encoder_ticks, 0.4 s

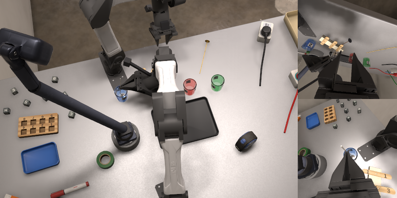R joints 70 38 82 60 39 92, 55 155 96, -73 27 -63, 36 93 -2, 2. L joints -6 -6 117 81 60 -106, 264 273 95, -14 -51 -85, 99 -13 -8, 34. Camera -25 -482 1280, 11 42 -90, 92 -39 -6
2844,2480,2980,2731,2491,3091,2,1980,1977,3383,2974,2733,844,34

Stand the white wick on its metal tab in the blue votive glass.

2844,2481,2980,2731,2491,3092,19,1980,1977,3383,2974,2733,844,34
